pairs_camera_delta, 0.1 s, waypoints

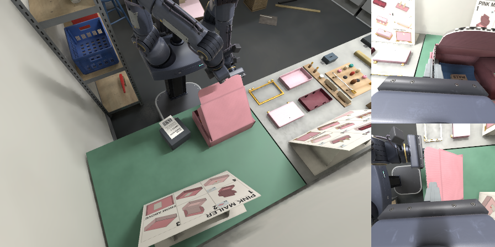R 153 -187 814, 34 29 90, 43 80 -42, 0. L 280 -149 946, 42 90 -9, -90 40 -18, 2. Base. Camera 1754, -3 -45 -89

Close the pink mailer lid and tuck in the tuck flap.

R: position x=-3 y=+11 z=+40 rotation rx=+0.0 ry=+0.1 rz=+0.1 | L: position x=+0 y=+1 z=+0 rotation rx=+0.1 ry=-0.2 rz=+0.0 grip=+1 | base forward=+0 left=+1 turn_left=+0.0
